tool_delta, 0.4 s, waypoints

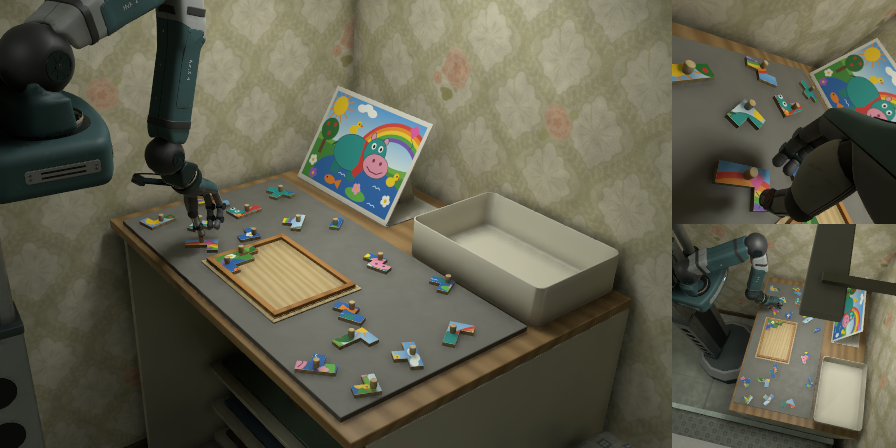R -264 788 1523, 10 99 -3, 42 -1 91, 27, tips 15 26 124, 21 68 126, 4 68 125. Camera 850, 1 45 89, 100 -2 0

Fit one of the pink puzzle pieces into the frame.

R519502506499495488499t500500500i500500500m500500500
